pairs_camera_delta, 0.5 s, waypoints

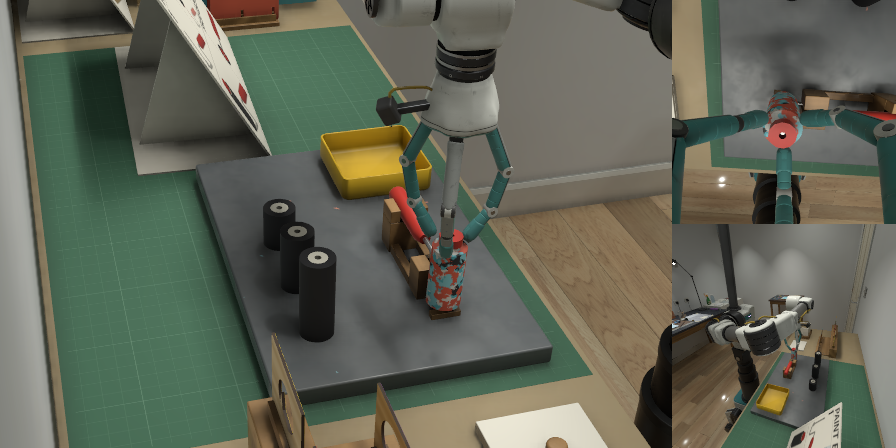R 124 13 1237, -2 83 56, 18 -55 82, 34, tips 0 -23 199, 20 12 199, -20 12 199. Camera 831, 2 -83 -56

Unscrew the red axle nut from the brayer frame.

position x=+0 y=-1 z=+0 rotation rx=-1.9 ry=+61.5 rz=+41.5 grip=+1 thumb thumb_x=+0 thumb_y=+0 thumb_z=+0 index index_x=+0 index_y=+0 index_z=+0 middle middle_x=+1 middle_y=+1 middle_z=+0
